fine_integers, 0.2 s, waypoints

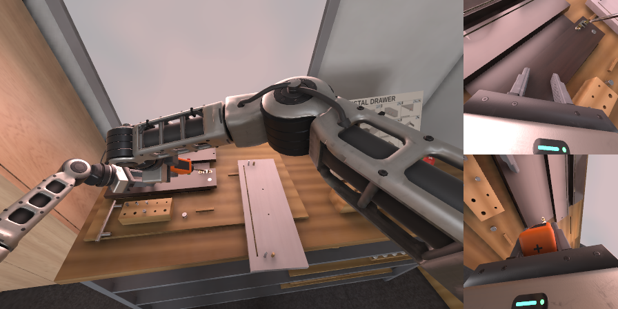R 508 125 171, 57 -14 -81, 82 -1 58, 42. L 572 248 55, 42 -61 -67, -83 -56 -1, 44. Base. Camera 121 -9 541, 75 -7 -66, -10 -99 0
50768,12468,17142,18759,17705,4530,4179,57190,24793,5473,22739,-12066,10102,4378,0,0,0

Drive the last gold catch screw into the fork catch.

50849,12534,17122,18785,17667,4470,3178,56797,24887,3802,22953,-12209,9698,4379,1,8,1
